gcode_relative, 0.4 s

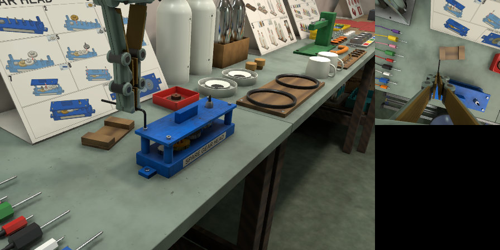R 872 391 120, 0 1 -100, 16 -99 -1, 3. Base. Camera 464 774 331, 53 -73 -42, -80 -60 4

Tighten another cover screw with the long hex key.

G91 G1 X-0.5 Y-7.1 Z0.0 A-0.2 B-0.2 C-12.7 S0.4
